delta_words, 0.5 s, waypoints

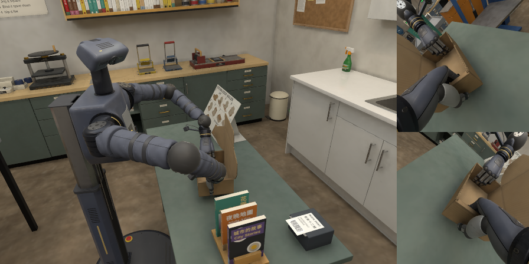R 9 810 921, -1 100 0, -10 0 99, 4, tips 15 40 123, 21 59 125, 4 59 123, -12 59 121, -27 59 109. L -17 809 1163, -1 100 2, -4 -3 100, 3, tips 16 -36 124, 21 -55 125, 4 -54 125, -12 -54 121, -28 -52 109. Base. Camera 1664, -3 47 88, 100 6 0

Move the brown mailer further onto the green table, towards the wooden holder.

R right 1 down 22 near 20 tipaway 0 close 3t502524489i499488496m500491496r500496498l500499500 L right 1 down 22 near 18 tipaway 0 close 3t502471487i499515493m501508496r500503499l500502499
